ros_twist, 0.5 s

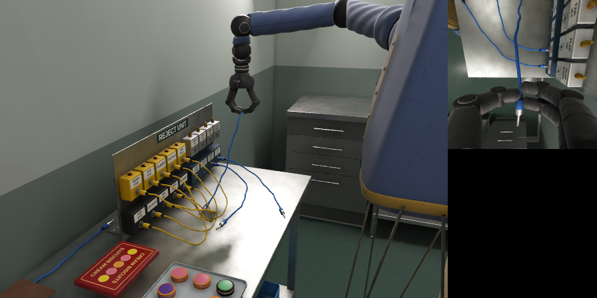R 700 -546 273, -1 -1 -100, 100 -6 0, 2, tips 0 -15 159, 15 6 160, -15 12 160. Base. Camera 150 938 689, 37 -86 -35, -92 -39 -2

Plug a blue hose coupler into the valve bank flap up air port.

twist: {linear: {x: -0.005, y: -0.042, z: 0.164}, angular: {x: 0.00, y: 0.00, z: 0.00}}
gripper: {position: 0.000}
thumb: {thumb_x: 0.000, thumb_y: 0.000, thumb_z: 0.000}
index: {index_x: 0.000, index_y: 0.000, index_z: 0.000}
middle: {middle_x: 0.000, middle_y: 0.000, middle_z: 0.000}
cmd_vel: {linear: {x: 0.000, y: 0.000}, angular: {z: 0.000}}
